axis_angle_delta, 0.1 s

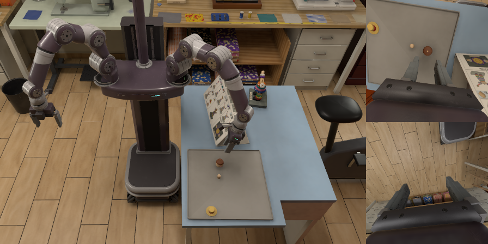R 323 -432 248, 0 0 -100, 0 100 0, 94. L 391 429 155, 10 -25 -96, -99 3 -11, 41. Base. Camera 1305 183 1374, -66 2 -75, 1 100 1

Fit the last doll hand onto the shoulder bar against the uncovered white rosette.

right position: 0.0 0.0 0.0
left position: 3.6 -1.6 -4.3; rotation: -0.35 0.38 0.85 7.1
base: 0.0 0.0 0.0
